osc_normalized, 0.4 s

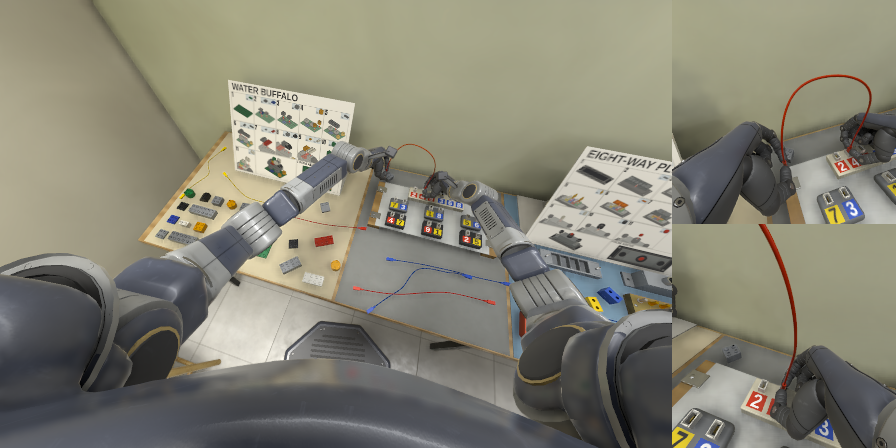R 656 -264 48, 15 44 -89, 97 -22 6, 0, tips 21 34 106, 19 55 107, 6 45 63, -10 43 56, -22 42 51. L 655 -112 126, -1 -49 -87, -99 15 -7, 0, tips 18 -35 106, 20 -55 109, 7 -46 62, -10 -43 56, -22 -42 51. Base. Camera 97 6 731, 49 5 -87, 9 -100 0

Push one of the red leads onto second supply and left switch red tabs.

[-0.003, -0.006, 0.051, 0.000, 0.000, 0.000, 0.95, 0.006, -0.100, 0.053, -0.023, 0.099, 0.052, 0.000, 0.000, 0.000, 0.000, 0.000, 0.000, 0.000, 0.000, 0.000, 0.005, -0.002, -0.004, 0.000, 0.000, 0.000, 1.00, 0.004, 0.001, 0.007, 0.000, 0.000, 0.000, 0.000, 0.000, 0.000, 0.000, 0.000, 0.000, 0.000, 0.000, 0.000, 0.000, 0.000, 0.000]
